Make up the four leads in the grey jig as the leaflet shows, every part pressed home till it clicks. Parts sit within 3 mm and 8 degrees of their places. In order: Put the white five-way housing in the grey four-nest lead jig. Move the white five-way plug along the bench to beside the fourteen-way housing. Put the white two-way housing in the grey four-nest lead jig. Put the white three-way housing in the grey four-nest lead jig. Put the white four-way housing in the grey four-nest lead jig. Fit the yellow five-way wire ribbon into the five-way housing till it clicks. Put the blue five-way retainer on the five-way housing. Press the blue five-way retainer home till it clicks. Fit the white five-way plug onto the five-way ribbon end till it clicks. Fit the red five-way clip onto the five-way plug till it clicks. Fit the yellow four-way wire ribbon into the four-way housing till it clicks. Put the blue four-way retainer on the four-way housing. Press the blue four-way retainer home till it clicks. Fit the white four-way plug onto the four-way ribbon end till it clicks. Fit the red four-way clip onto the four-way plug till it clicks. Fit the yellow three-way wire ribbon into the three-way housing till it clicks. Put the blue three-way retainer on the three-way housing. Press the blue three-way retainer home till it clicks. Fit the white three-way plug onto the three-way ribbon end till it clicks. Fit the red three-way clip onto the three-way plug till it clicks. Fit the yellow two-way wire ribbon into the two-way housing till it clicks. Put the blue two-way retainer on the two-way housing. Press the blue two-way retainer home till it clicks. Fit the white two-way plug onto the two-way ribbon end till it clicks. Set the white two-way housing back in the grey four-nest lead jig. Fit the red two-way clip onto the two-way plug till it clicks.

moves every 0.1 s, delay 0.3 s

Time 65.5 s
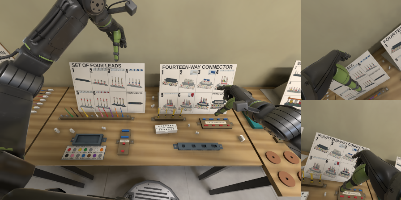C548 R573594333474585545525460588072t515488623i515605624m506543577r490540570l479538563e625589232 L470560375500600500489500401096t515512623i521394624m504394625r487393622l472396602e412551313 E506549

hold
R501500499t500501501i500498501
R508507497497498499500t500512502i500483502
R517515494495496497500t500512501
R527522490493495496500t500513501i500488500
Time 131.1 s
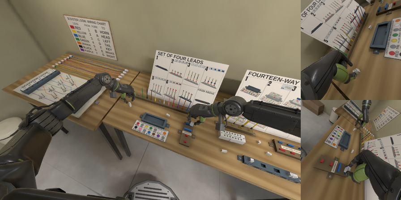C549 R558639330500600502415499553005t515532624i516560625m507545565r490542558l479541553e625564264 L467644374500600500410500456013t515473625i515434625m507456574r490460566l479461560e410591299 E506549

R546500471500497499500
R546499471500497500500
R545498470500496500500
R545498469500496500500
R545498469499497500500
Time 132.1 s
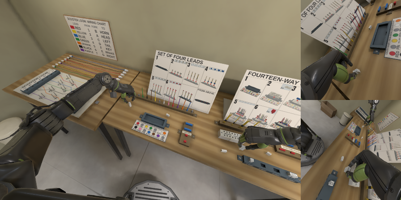C550 R609639297499600502409499541005t516533624i516561625m507544566r490542558l479541553e633555223 L464644373500600500411500455013t515473625i515434625m507456574r490460566l479461560e408591298 E506549

R520510482 L499499499
R508514493t500505498i501493498
R501510498
hold
hold
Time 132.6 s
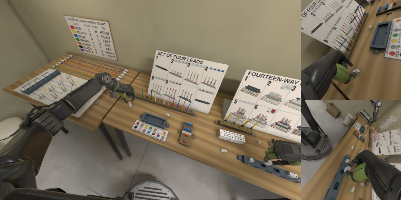C548 R626641285500600503408499539005t516533624i515561626m507544566r490542558l479541553e631551218 L465642376500600500410500457013t515473625i515434625m507456574r490460566l479461560e408590302 E506549

hold
R499498500
hold
R498498501
R497498501 L498499500
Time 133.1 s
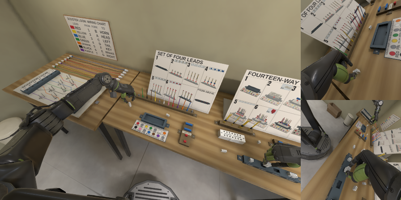C550 R627645284500600502407499538005t516533624i515560626m507544566r490542558l479541553e632553220 L464644373500600500411500455013t515473625i515434625m507456574r490460566l479461560e407591298 E506549

hold
Rt499505499
hold
hold
hold
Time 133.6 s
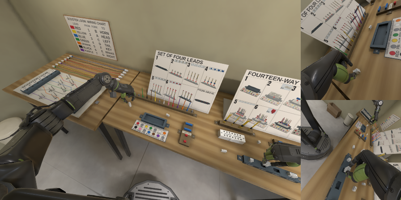C550 R626644285500600502407499538005t516533624i515560626m507544566r490542558l479541553e632554220 L463644373500600500411500455013t515473625i515434625m507456574r490460566l479461560e407591298 E506549

hold
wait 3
R499499498
hold
hold
hold
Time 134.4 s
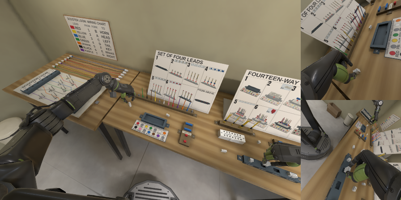C550 R626644285500600502407499538005t515532624i516560625m507544566r490542558l479541553e632554220 L463644373500600500411500455013t515473625i515434625m507456574r490460566l479461560e407591298 E506549

R499502499500500501500
R498505498500501501500
R498505498
R499503499
R500502499
R499501499
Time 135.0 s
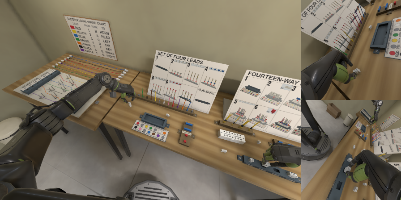C550 R626646285499600502408498538005t515532624i516560625m507544566r490542558l479541553e632554220 L463644373500600500411500455013t515473625i515434625m507456574r490460566l479461560e408591298 E506549

hold
R498501499
R499503499
R500504499
R500503500
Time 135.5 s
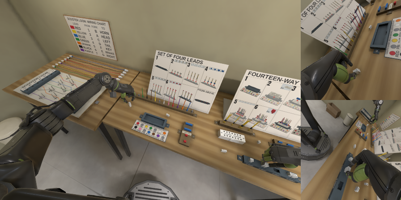C550 R626648285499600502408498539005t515532624i516560625m507544566r490542558l479541553e632554221 L463644373500600500411500455013t515473625i515434625m507456574r490460566l479461560e407591298 E506549

R499502500500500500500
hold
hold
hold
hold
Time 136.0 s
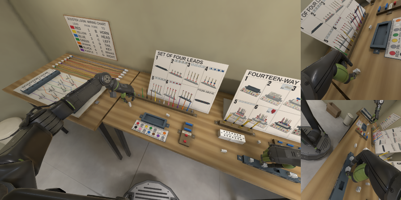C550 R626650285499600502408498539005t515532624i516560625m507544566r490542558l479541553e632555222 L463644373500600500411500455013t515473625i515434625m507456574r490460566l479461560e407591298 E506549

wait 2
Rt501503499i501497499
Rt499500500i500499500
Rt500498500i500502500
Rt500496500i499504500
Rt500496500i499505500
Rm500500501r500500501l500500501
Ri500503500m500499503r500500502l500500503
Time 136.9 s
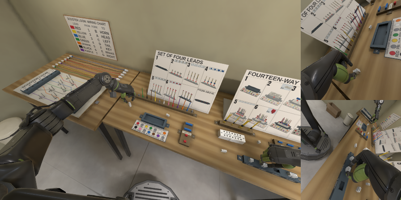C550 R626650285499600502408498539007t515531624i516561626m507545566r490542558l479541553e632555222 L463644373500600500411500455013t515473625i515434625m507456574r490460566l479461560e408591298 E506549

Rm500499505
Rm499499505r500500502l500500503
Rr500500502
Rm500500502l500500502
Rm500500502r499500502
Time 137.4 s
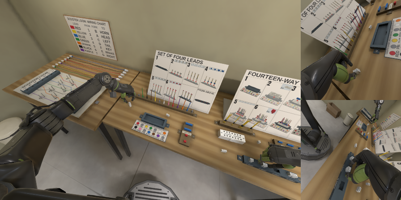C550 R626650285499600502408498539013t514527624i515566626m507544569r490542560l479540555e632555222 L463644373500600500411500455013t515473625i515434625m507456574r490460566l479461560e407591298 E506549

Rl500500501
Rr500500502 L499501499
Rr500500502l500499501 L498505500501500500500
L498508500
Rr500499501 L498509500
Rr500499501l501500501 L499509499
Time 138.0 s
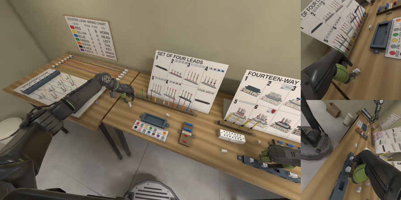C550 R626650285499600502408498539013t514527624i515567626m506543574r490541564l478540558e632555222 L463644373500600500411500455013t515473625i515434625m507456574r490460566l479461560e408591298 E506549

L500509499
Rl501500501 L499506499
Rr500500501 L499502499
hold
hold
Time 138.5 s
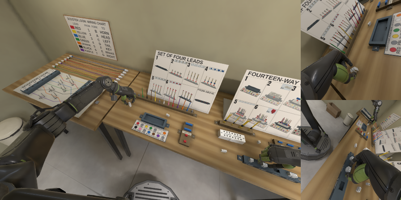C550 R626650285499600502408498539013t514527624i515567626m506543574r490540566l479540560e632555222 L463650374500600501411500455013t515473625i515434625m507456574r490460566l479461560e409593298 E506549

Lt500493500i500505500
hold
Lt500494500i500505500
Lt500495500i501505500
Lt500495500i501505500
Lt500499500i500501500
Lt501495498i501505498m500500499r500500499l500500499
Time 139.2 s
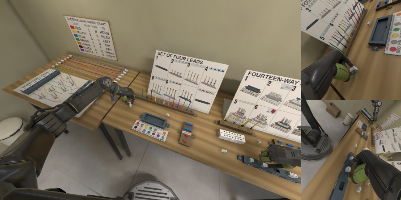C550 R626650285499600502408498539013t514527624i515567626m506543574r490540566l479539560e632555222 L463650374500600501411500455004t515467625i515439625m507456574r490460566l479461560e409593297 E506549

Lt501491496i501509496m500500497r500500497l501500497
Lt501488496i502511496
Lm500500497r500500497l501499497
Lm500500497r500500497l501500497
Lm500500497r500500497l500500498
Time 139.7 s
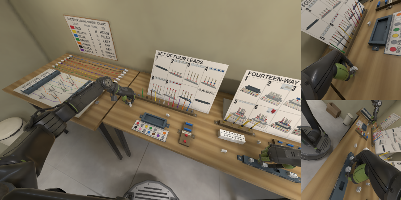C550 R626650285499600502408498539013t514527624i515567626m506543574r490540566l479539560e632555222 L463650374500600501411500455001t515465624i516441625m507456573r490460565l479461559e409593298 E506549

Lm500500497r500500497l500500498
hold
Lm500500497r500499497l500499498
R499493499 L499496499t501491497i501508497m500500497l500499498
R499484499 L499490499500499500500t501492498i500507498m500500497
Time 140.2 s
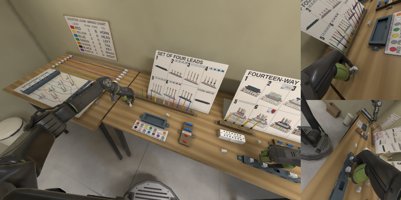C550 R626650285499600502408498539013t514527624i515567626m506543574r490540566l479539560e632555222 L463650374500600501411500455000t515464624i516442625m507456568r490460560l479460554e409593297 E506549

R499478499 L503484496500495500500t501493498m500499498r499499499l500499499
R499477499 L510482489500490500500t501494498i501506498r499498499
R499482499 L518485482500486500500i501506498
R499491499 L524490478500484501500m500500501r500499500
L528494476499483501500i501505499r500500501l501500501
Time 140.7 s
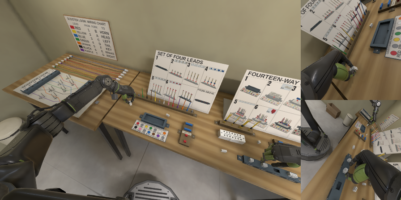C550 R626642285499600502408498539013t514527624i515567626m506543574r490540566l479539560e632553218 L465644372500600501414500448001t515464624i516441625m507455564r490458557l478459552e406592296 E506549

L529495475499483500500t501495499m500501501
L528494475499483500500r500500501
L527493475499483500500m500500501
L527492475499483500500
R499498499 L528491475499483501500
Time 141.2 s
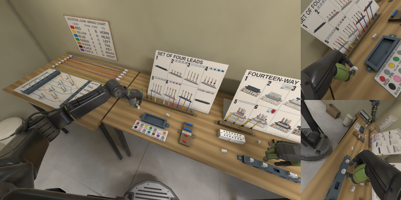C550 R626640285499600502408498539013t514527624i515567626m506543574r490540566l479539560e632552218 L479641361499600500432499427001t515465624i516441625m507456565r490458558l479459552e405594294 E506549

L526492476499483501500r500500501l500501501
L524492479500484500500
L519493483500488500500
L514495487499491500500
L507496492499494500500
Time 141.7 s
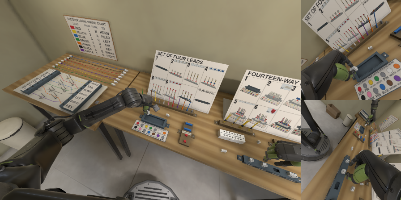C550 R626640285499600502408498539013t514527624i515567626m506543574r490540566l479539560e632552218 L494637348498600498459498409002t516465624i516441625m507455565r490458558l478459553e414601295 E506549

L502498496
hold
hold
L500499499 B500499498
B500497490
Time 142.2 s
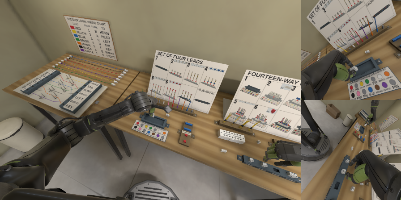C550 R626640285499600502408498539013t514527624i515567626m506543574r490540566l479539560e632552218 L499636344499600497470497405002t516465624i516441625m507455565r490458559l478460553e421604295 E506549

B501493479
B501490468
B502486459
B502483450
B502480441
B501478434
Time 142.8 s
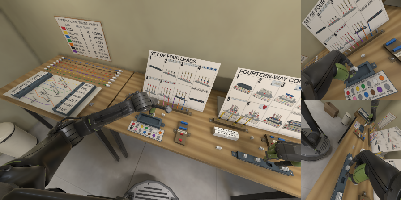C549 R629638282499600502409498541013t514527624i515567626m506543574r490540566l479539560e634550215 L504634344499600497468497405002t516465624i516441625m507455565r490458559l478460553e426602298 E506549

B502476429
B502475425
L498499499 B502474423
B502474422
B502474422
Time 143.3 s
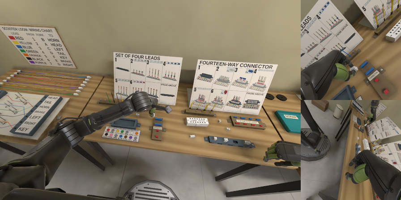C549 R632637278499600502410498544013t514527624i515567626m506543574r490540566l479539560e635549207 L509632344499600497465497407002t516465624i516441625m507455565r490458559l478460553e432601303 E506549

B501475424
B501476428
B502478434
B502480440
B501483448
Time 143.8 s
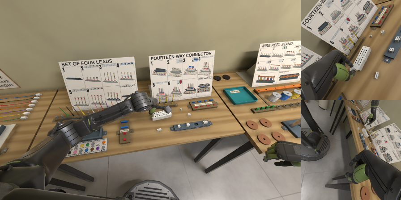C549 R627637284499600502409498541013t514527624i515567626m506543574r490540566l479539560e631549217 L502633346499600497468497405002t516465624i516441625m507455565r490458559l478460553e423601300 E506549

B501486456
B502489466
B501492477
B500496488
hold
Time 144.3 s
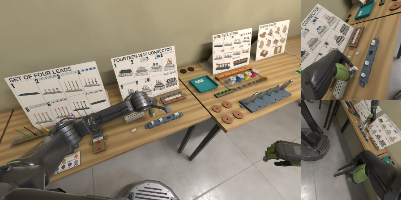C549 R629638283499600502408498540013t514527624i515567626m506543574r490540566l479539560e633549216 L503633344498600497468497405002t516465624i516441625m507455565r490458559l478460553e424601298 E506549

hold
hold
hold
hold
L503500500500495500500
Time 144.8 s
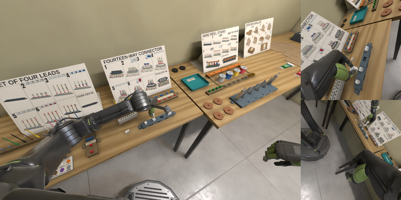C549 R627639287499600502408498539013t514527624i515567626m506543574r490540566l479539560e632551220 L500635347499600497469497405002t516465624i516441625m507455565r490458559l478460553e423603299 E506549

L506501502500489500500
L509503503499485500500
L511503503499483500500
L512502504500481501500
L512502504500481501500
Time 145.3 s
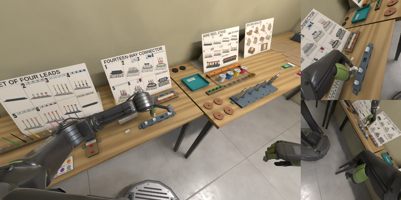C549 R628640287499600502408498539013t514527624i515567626m506543574r490540566l479539560e633552220 L503635347499600497477497403002t516465624i516441625m507455565r490458559l478460553e426604299 E506549

L512502504500481500500
L511502504499481500500
L511501504499481500500
L512501504500481500500
L510504503500482500500e527495501
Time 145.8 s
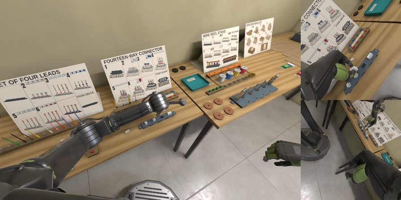C549 R627640287499600502408498539013t514527624i515567626m506543574r490540566l479539560e633552220 L509638350500600495512495401002t516465624i516441625m507455565r490458559l478460553e442607300 E506549

L506507501499484500500e519493504
L502510501500490500500t502494498i500504498e509494504
L500511500500495500500e504498501
L498507499e502500499
hold
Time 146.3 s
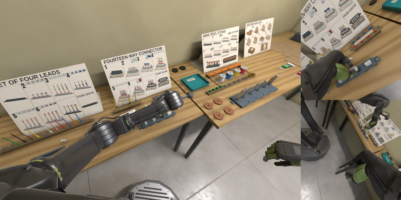C549 R627640287499600502408498539013t514527624i515567626m506543574r490540566l479539560e632552220 L515641352502600494546493412002t516465624i516441625m507455565r490458559l478460553e456605301 E506549

Lt500496499i501505499
hold
hold
hold
hold
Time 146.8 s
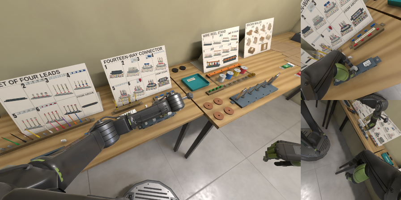C549 R627640287499600502408498539013t514527624i515567626m506543574r490540566l479539560e633551220 L515644352502600494548493413001t517464624i516440625m507455566r490458559l478460553e457605301 E506549

hold
L499503500500507500500
L499505500500512500500
L499505499500509500500
L499503499
L499502499
